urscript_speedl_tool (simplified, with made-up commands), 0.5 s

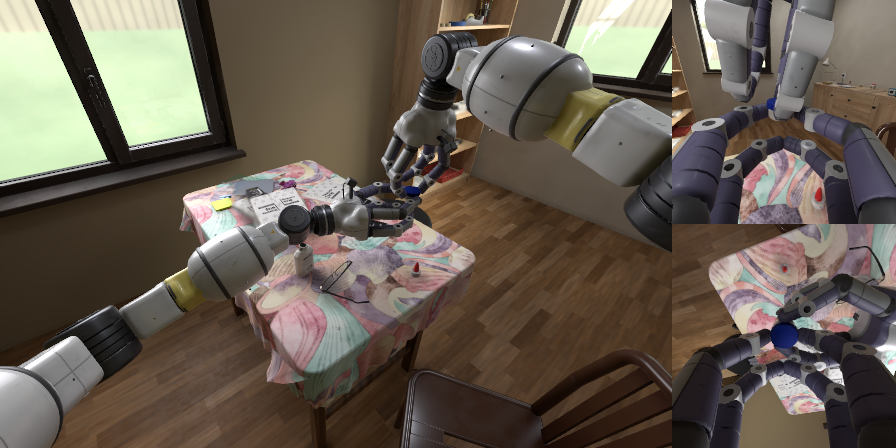R 208 402 785, -8 98 20, -93 -1 -37, 38, tips 28 -31 234, 29 33 235, -29 9 228, -29 -11 227. L 211 459 753, 95 0 30, 30 0 -95, 33, tips 29 25 234, 29 -34 236, -29 -10 228, -29 10 228. Camera 661, 0 57 82, 100 0 0

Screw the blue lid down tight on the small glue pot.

right: speedl(in_tool([0.000, 0.000, 0.000, 0.00, 0.00, 0.01]), a=5)
right: rq_move(226)
right: set_thumb([0.000, 0.000, 0.000])
right: set_index([0.000, 0.000, 0.000])
right: set_middle([0.000, 0.000, 0.000])
right: set_ring([0.000, 0.000, 0.000])
left: speedl(in_tool([0.000, 0.000, 0.000, 0.00, 0.00, 0.00]), a=5)
left: rq_move(200)
left: set_thumb([0.000, 0.069, 0.022])
left: set_index([0.000, -0.108, 0.042])
left: set_middle([0.000, -0.062, 0.025])
left: set_ring([0.000, 0.062, 0.025])
